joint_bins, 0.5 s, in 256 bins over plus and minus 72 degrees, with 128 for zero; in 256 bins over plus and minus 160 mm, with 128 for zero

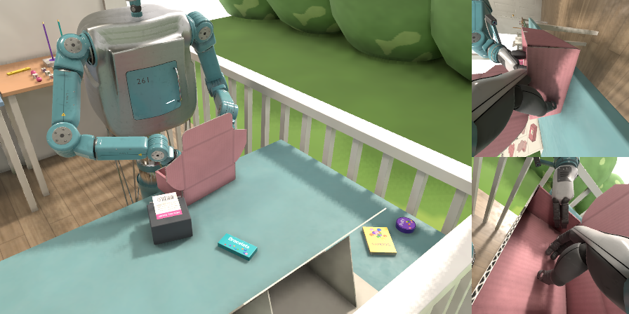R joints 48 29 -75 97 62 -47 -23, 395 -14 779, 2 4 -100, 17 98 5, 36, tips 14 21 124, 21 72 125, 4 72 125. L joints -9 22 -18 119 35 -44 -79, 397 135 790, 67 6 -74, -12 99 -3, 3, tips 13 -49 122, 21 -66 124, 3 -67 124. Torso joints 318. Base. Camera 1408 -537 1628, -69 48 -55, 58 81 -2

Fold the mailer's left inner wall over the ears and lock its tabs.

128 128 128 128 128 128 128 55 128 128 129 128 128 128 128 128 128 128 128 128 127 129 129 127 17 122 155 144 128 112 133 127 118 130 128 128 128 128
